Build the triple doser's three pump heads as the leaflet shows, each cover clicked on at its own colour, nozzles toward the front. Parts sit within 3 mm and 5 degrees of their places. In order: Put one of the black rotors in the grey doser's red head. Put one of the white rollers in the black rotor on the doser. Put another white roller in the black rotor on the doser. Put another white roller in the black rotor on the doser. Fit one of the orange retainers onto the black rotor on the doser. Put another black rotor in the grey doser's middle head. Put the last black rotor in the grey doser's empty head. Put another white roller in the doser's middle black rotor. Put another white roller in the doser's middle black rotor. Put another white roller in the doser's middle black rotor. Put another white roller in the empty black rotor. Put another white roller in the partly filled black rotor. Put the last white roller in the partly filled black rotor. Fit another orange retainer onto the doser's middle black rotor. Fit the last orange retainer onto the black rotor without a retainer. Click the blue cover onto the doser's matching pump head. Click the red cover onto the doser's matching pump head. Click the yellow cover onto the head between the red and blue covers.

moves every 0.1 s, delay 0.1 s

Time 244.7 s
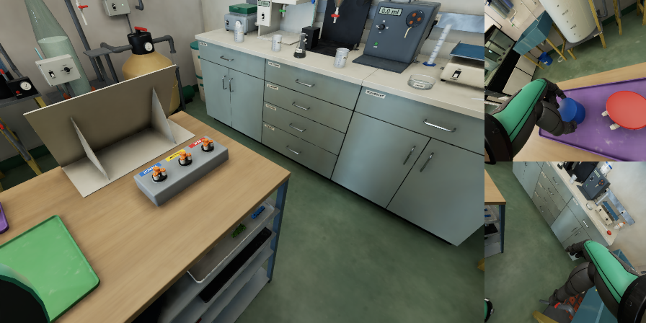C541 R602565290500600500531500595096t515488623i521606624m504606625r487607622l472604602e614509184 L294618310498600500596502474034t515487625i515421625m506456574r490460566l478461559e383572249 E517539

Lt502470493i503530492m500500497r500500497
L501495500t502471494i503528493m500500497r500500497l501500497
L504489499t501474495i503526494m500500497r500500497l500500498
L515486497501499500500t501477496i502523495m500500497r500500497l500500498
L528486494500497500500t501481497i501519496m500500497r500500497l500500498
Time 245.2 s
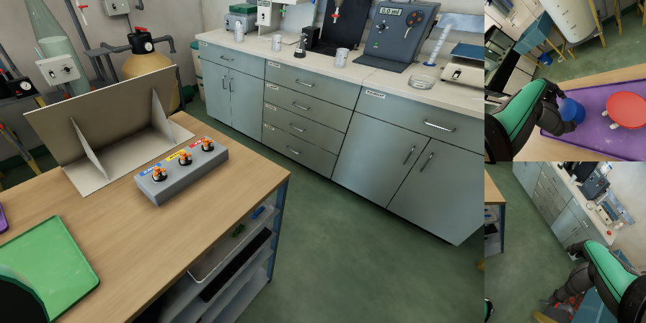C542 R602565290500600500531500595096t515488623i521606624m504606625r487607622l472604602e614509184 L295616310498600500596502474032t515486624i516423625m506456569r490460561l479461555e384572248 E517539

L541485493500497500500t501484498i501517497m500500497l500499498e514516473
L549485494t501485498i501515498m500500497r500499498l500499498e516516471
L552486495t501486498i501514498m500500497l500499498
L553487496t501486498m500499498r499499499
L554488498i501515498r499499499l500499499
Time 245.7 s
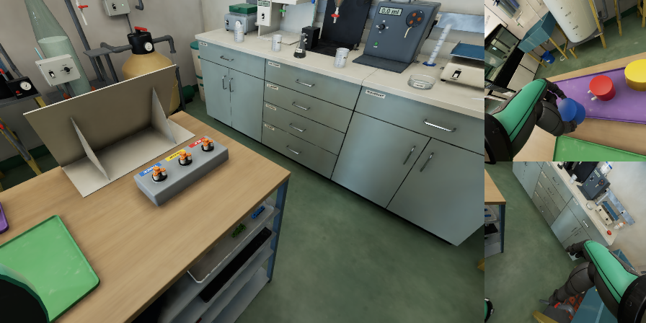C541 R602565290500600500531500595096t515488623i521606624m504606625r487607622l472604602e614509184 L316608306497600501597503477032t515486624i515422625m506456564r491459558l479459552e392581234 E517539

L554489500500501499500t501484498i502517497m500499499e515509484
L554488503500503499500t501482498i502518497r500499499e512506487
L554489505500504499500r500499499e511505491
L554489508499505499500e508505495
L554489510499505498500r500499499e505504499
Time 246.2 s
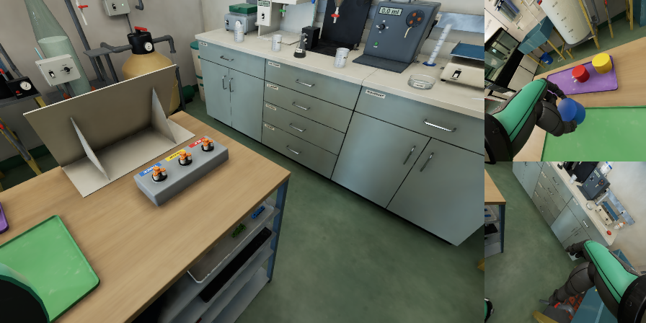C541 R602565290500600500531500595096t515488623i521606624m504606625r487607622l472604602e614509184 L346602306497600501596503474033t516486624i515422625m506455563r490458556l478458551e400586225 E517539

L553490513500506498500e503503503
L553490516500507499500e500502507
L552490518500508499500e496502512
L551490521500509499500t500483498
L550491524499511499500
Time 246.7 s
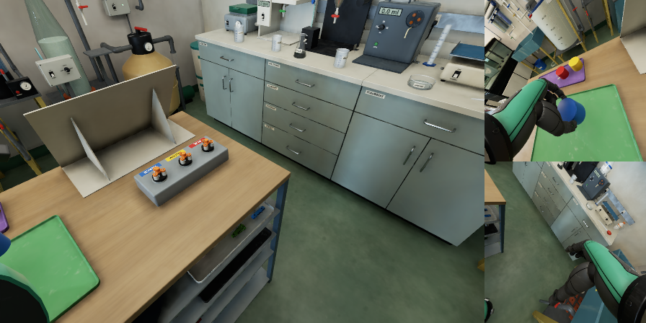C541 R602565290500600500531500595096t515488623i521606624m504606625r487607622l472604602e614509184 L374596313497600501593503463033t516486624i515422625m506455563r490457556l478458551e401588227 E517539

L548491526499511499500
L547492529500512499500
L546492532500513499500e489495537
L544493534500514499500e489492540
L543494535500515499500e492492541
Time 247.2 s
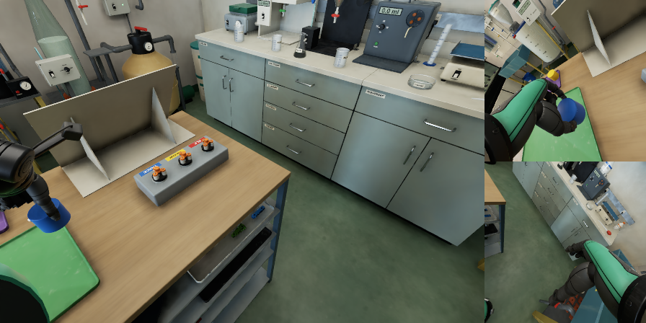C541 R602565290500600500531500595096t515488623i521606624m504606625r487607622l472604602e614508184 L401591327498600501583502444033t515487625i515423625m506455563r490457556l478458551e396587243 E517539

L541495537500516499500e496492542
L539495539500516499500e499490542
L538496541501517499500
L537498542501518499500
L535500543500519499500
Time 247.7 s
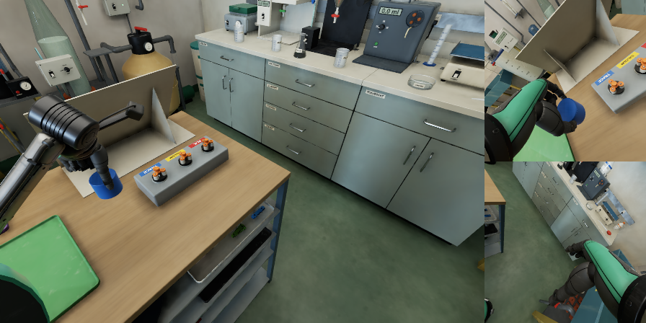C541 R602565290500600500531500595096t515488623i521606624m504606625r487607622l472604602e614509184 L423589346498600501563502422033t515487625i515423625m506455563r490457556l478458551e394582266 E517539

L532503543500520499500
L526507538501517499500
L520510530501514499500
L512511518501509499500
L505511508
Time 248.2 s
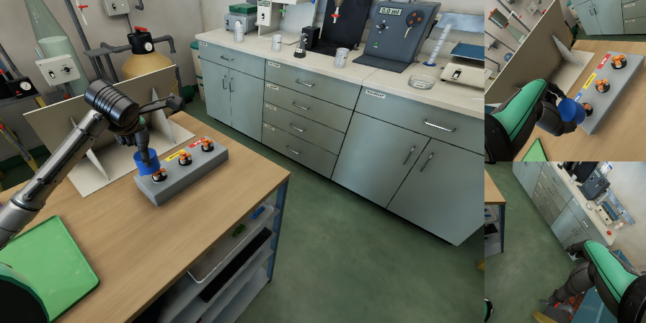C542 R602565290500600500531500595096t515488623i521606624m504606625r487607622l472604602e614509184 L439592367499600500536501407033t515487625i515423625m506455563r490457556l478458551e400579281 E517539

hold
L500502500
hold
Lt501483498i501516497
hold
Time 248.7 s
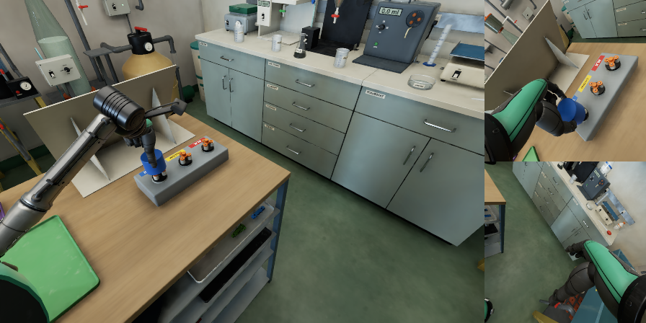C541 R602565290500600500531500595096t515488623i521606624m504606625r487607622l472604602e614509184 L440595369500600501533501406033t515487625i515423625m506455563r490457556l478458551e401580281 E517539

L500500502
L501501504
L501504503500499500500
L500508501
L500512500
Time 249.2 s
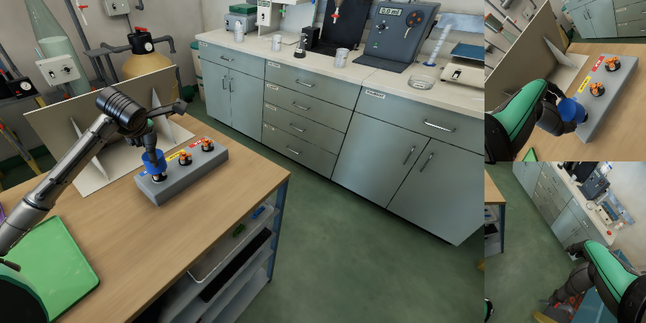C541 R602565290500600500531500595096t515488623i521606624m504606625r487607622l472604602e614509184 L440596370500600501533501406033t515487625i514423625m506455563r490457556l478458551e402580282 E517539

L500515499
L500516499
L500514500
L500511500
L500508500
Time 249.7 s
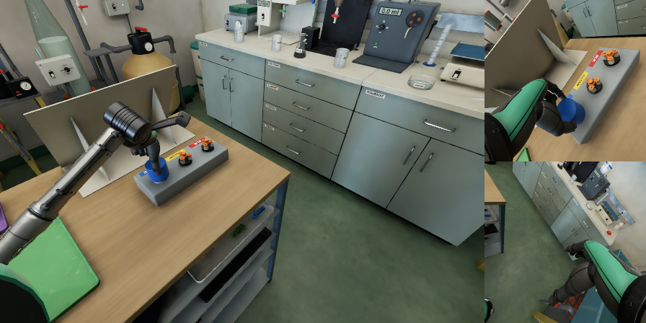C541 R602565290500600500531500595096t515488623i521606624m504606625r487607622l472604602e614509184 L440603370500600501534501406033t515487625i514423625m506455563r490457556l478458551e402582279 E517539

L500505500
L500504500
hold
hold
hold
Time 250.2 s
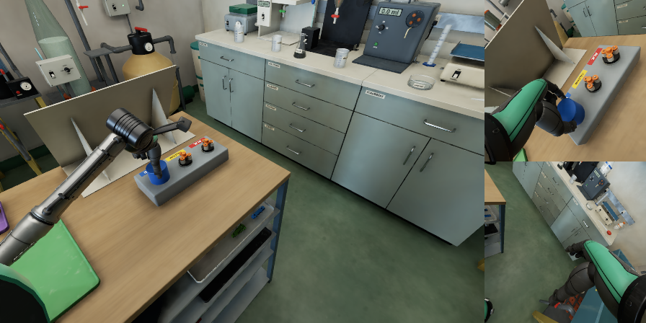C541 R602565290500600500531500595096t515488623i521606624m504606625r487607622l472604602e614509184 L440606370500600502534502406033t515487625i514423625m506455563r490457556l478458551e402583278 E517539

L500504500
hold
L500504500
hold
L500500500
L500497500
L500497500
Lt501482497i502517497
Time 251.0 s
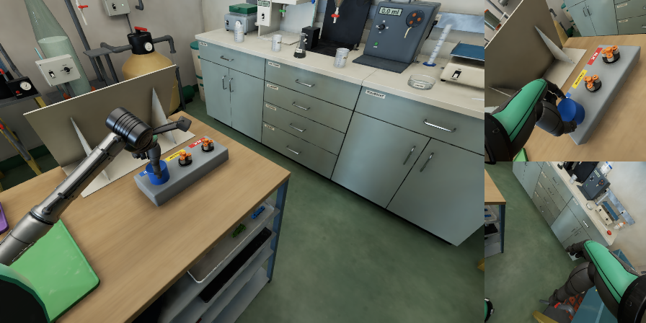C542 R602565290500600500531500595096t515488623i521606624m504606625r487607622l472604602e614509184 L440605370500600501534501406033t515487625i514423625m506455563r490457556l478458551e402583278 E517539

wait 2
L500498500t500491499i501509499
L500499500t500500501i500501500
Lt500501500i500499500
Lt500501500i500498500
L501499500t500501500i500498500
L501497500t500502500i500497500
L500493500t500508500i500491500m500501504r500500503l500502502
L498487499t500510499i500488500m500501506r500501504l501503503
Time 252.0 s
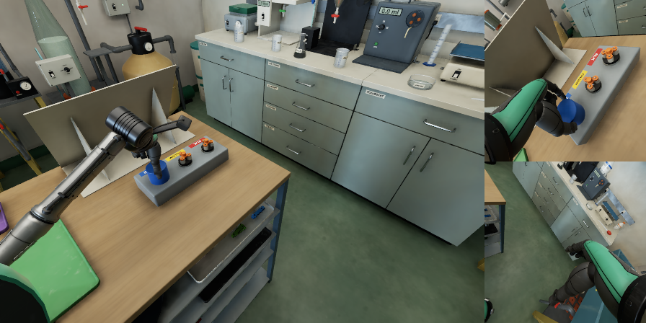C541 R602565290500600500531500595096t515488623i521606624m504606625r487607622l472604602e614509184 L440605370500600501534501406038t515490625i514420625m506455563r490457556l478458551e402583278 E517539

L491480495500498500500t501507499i501490500m500500507r500502507l500501504
L482477489500496500500i501495500m500500506l500501503e486491495
L469480481500493500500m500500505r500500504l500500502
L458485475500490500500m500501504r500500502l500500502
L453490473500489500500r500500502l501500502
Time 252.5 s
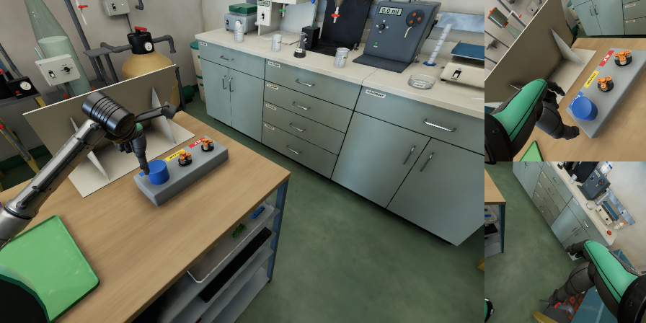C542 R602565290500600500531500595096t515488623i521606624m504606625r487607622l472604602e613508184 L432595365500600502540502408052t515499624i515408625m506456572r490459563l478461556e397579276 E517539

L451494473499489501500
L450497474499488501500r500500502l501500502
L449499476499488500500r500501501
L449501477499488500500l500500502
L448502478499488501500
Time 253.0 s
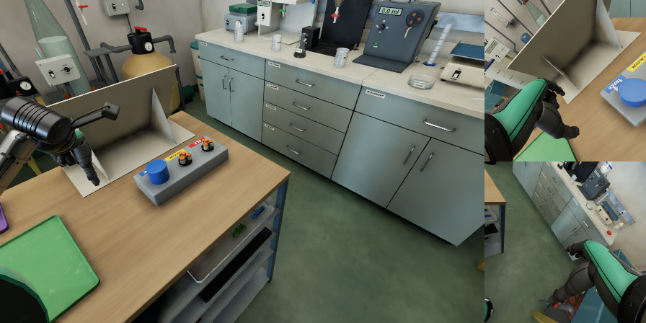C542 R602565290500600500531500595096t515488623i521606624m504606625r487607622l472604602e614508184 L406592352500600502558502419051t515499624i515408625m506457574r490459566l479461558e391580259 E517539

L447502480500488501500
L446503481500489501500
L446505482499489501500
L446506483499488501500e499499488
L446506484500488501500e498497491
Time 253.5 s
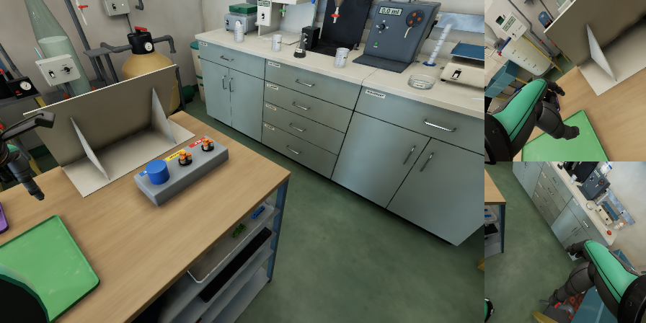C541 R602565290500600500531500595096t515488623i521606624m504606625r487607622l472604602e614508184 L377593341499600502574502433051t515499624i515408625m506457574r490460566l479461560e392583247 E517539

L446507486500488501500e498498495
L446509487500488500500e497497499
L446509489500489500500
L446510490500489501500
L446512491500488501500
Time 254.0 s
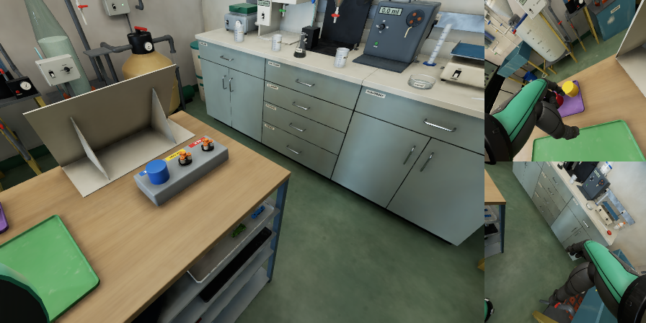C542 R602565290500600500531500595096t515488623i521606624m504606625r487607622l472604602e614508184 L347597334500600501587501450052t515499624i515408625m506457574r490460566l479461560e390581245 E517539

L447514493500488501500
L449516495500489501500
L456518496500491502500
L466519497500493502500e494491510
L479517498500495501500
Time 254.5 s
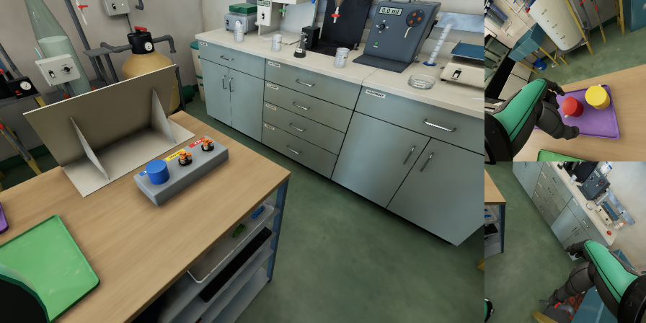C542 R602565290500600500531500595096t515488623i521606624m504606625r487607622l472604602e614508184 L320605331499600501595501469052t515499624i515408625m506457574r490460566l479461560e387577252 E517539

L490514500
L496508500
hold
hold
hold
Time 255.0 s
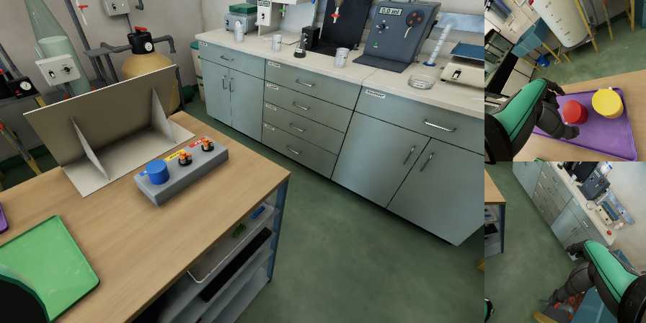C542 R602565290500600500531500595096t515488623i521606624m504606625r487607622l472604602e614508184 L313611331499600501596501473052t515499624i515408625m506457574r490460566l479461560e386576254 E517539

L500507500t500492501i500506500
L501513500t500486501i500511500
L501515500t500486500i500512500
L501514499t499500500i500501500
L500509499500499501500t500494499i501508499m500500499r500500499l500500499
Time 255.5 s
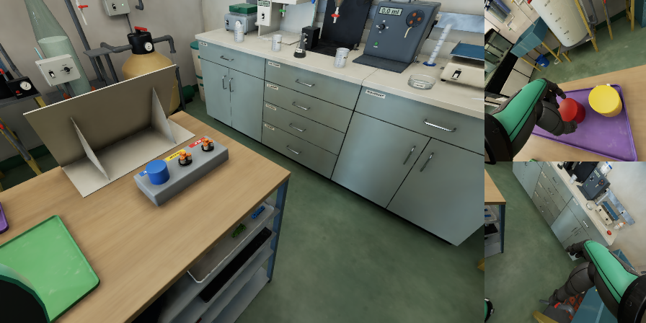C542 R602565290500600500531500595096t515488623i521606624m504606625r487607622l472604602e614509184 L314616331498600501596502473034t515486625i515418625m506457574r490460566l479461560e387577254 E517539

Lt501484498i502518498m500500497r500500497l500500497
L500500500500500500500t502471494i503529494l501500497
Lt502472494i502527494m500500497r500500497
L500499500t502470493i502528493m500500497r500500497l501499498
L500498500t502472494i502527494m500500497l501500498
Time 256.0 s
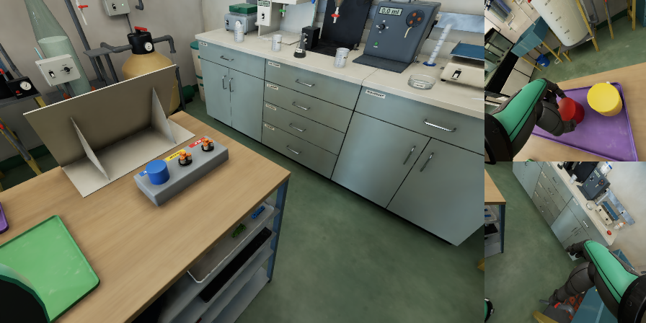C542 R602565290500600500531500595096t515488623i521606624m504606625r487607622l472604602e614509184 L314618331498600501596502474030t515484624i516422625m506457570r490460563l479461557e388578254 E517539

L501493500t502475495i503525495m500500497r500500497l500500498
L503488500500501500500t501479496i502521496m500500497r500500497l500500498
L513483499500504500500t501483497i501517497m500500497l500500498
L525479497500508500500t501486498i501514498m500500497r500499498l500499498
L538479496500513500500t501488499i501512499r500499498l500499498
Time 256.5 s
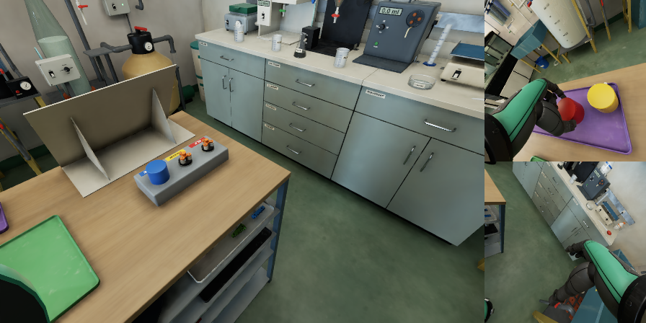C542 R602565290500600500531500595096t515488623i521606624m504606625r487607622l472604602e614508184 L318612330498600501595502470031t515485624i515422625m506457566r490460559l479460553e388578252 E517539

L548480496500516499500t501489499i501511499m500499498e508509473
L553483497500518499500t501488499r499499499l500499499e508508474
L554485499499518499500t501486498i501513498m500499499e509507478
L554487501499518499500t500485498i501514498m500499499r499498499l500499499e509506482
L554487503500519499500t500484498i501515498e507504485
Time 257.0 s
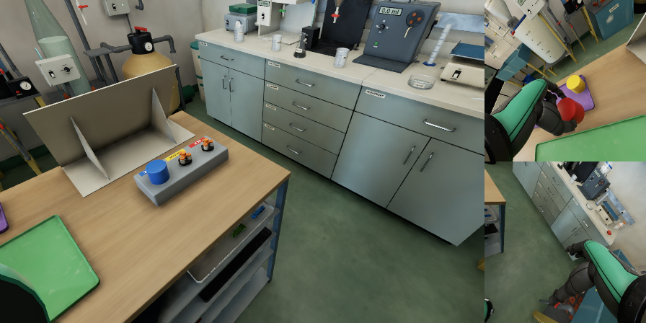C541 R602565290500600500531500595096t515488623i521606624m504606625r487607622l472604602e614509184 L344603329497600501582503442032t515485625i515422625m506456563r490459557l478459551e392583239 E517539

L555489505500519499500e505503489
L555489507499518499500
L555490509499518499500
L555490511500519499500
L554491514500519498500
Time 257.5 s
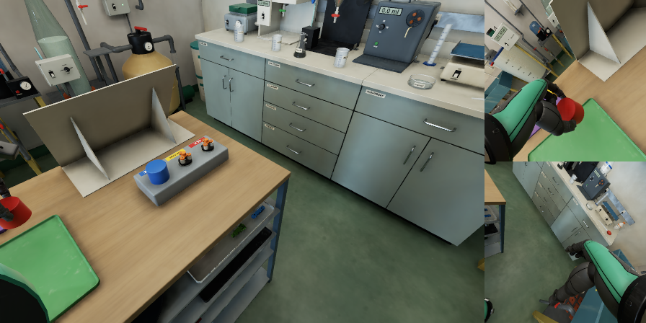C542 R602565290500600500531500595096t515488623i521606624m504606625r487607622l472604602e614508184 L374597331497600502557503418032t515485625i515421625m506455562r490458556l478458551e395585233 E517539

L554491516500519499500t501486498i502514498
L553491518500519499500e491494516
L552491521500518499500e489491521
L551492523500518499500
L550493525500518499500t501484498i501515498
